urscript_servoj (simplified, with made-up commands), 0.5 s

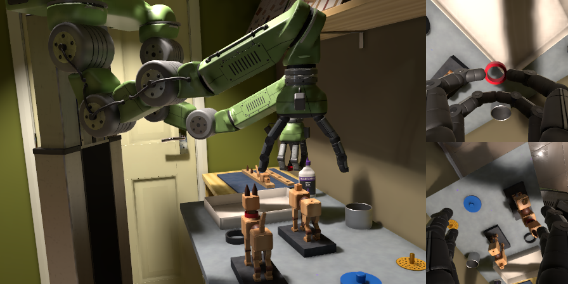R joints 4 22 78 13 118 150 -74, 598 -232 271, 0 0 -100, -99 -14 0, 126, tips 18 -74 147, 18 74 147, -18 74 147, -18 -74 147. L joints -1 -8 66 59 109 160 11, 507 195 153, -1 1 -100, 16 99 1, 25, tips 18 18 131, 18 -23 131, -18 -6 131, -18 6 131. Torso joints 676. Base. Camera 710 -972 436, -36 92 -16, 93 36 -5
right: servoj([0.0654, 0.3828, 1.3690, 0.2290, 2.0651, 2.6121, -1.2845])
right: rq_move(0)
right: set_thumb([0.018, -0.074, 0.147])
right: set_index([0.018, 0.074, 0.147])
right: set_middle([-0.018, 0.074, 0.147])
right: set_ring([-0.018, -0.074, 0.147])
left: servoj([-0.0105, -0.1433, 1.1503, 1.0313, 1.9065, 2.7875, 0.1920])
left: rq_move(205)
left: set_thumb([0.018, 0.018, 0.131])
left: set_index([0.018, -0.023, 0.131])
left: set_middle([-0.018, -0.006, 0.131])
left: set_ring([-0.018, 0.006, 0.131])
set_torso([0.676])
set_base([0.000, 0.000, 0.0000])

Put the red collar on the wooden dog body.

right: servoj([0.0658, 0.3820, 1.3704, 0.2286, 2.0653, 2.6130, -1.2853])
left: servoj([-0.2494, 0.1714, 0.8989, 0.9741, 1.9163, 2.7771, 0.4407])
left: rq_move(234)
left: set_thumb([0.018, 0.010, 0.128])
left: set_index([0.018, -0.010, 0.126])
left: set_middle([-0.018, 0.005, 0.124])
left: set_ring([-0.018, -0.005, 0.124])
set_base([0.000, 0.000, -0.0002])
